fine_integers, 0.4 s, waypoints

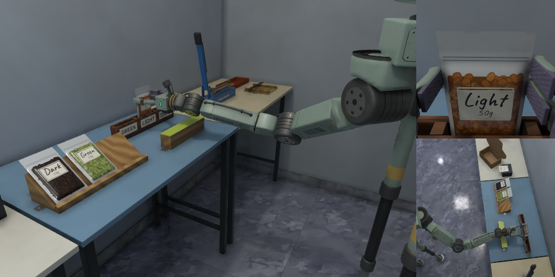R 1017 -308 137, 98 -21 -3, -21 -98 0, 86. Base. Camera 377 769 484, 29 -87 -40, -95 -32 0
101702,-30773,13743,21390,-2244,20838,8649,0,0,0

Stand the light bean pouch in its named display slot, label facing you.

101739,-30762,13267,21381,-2252,20836,8538,-2,-11,-1
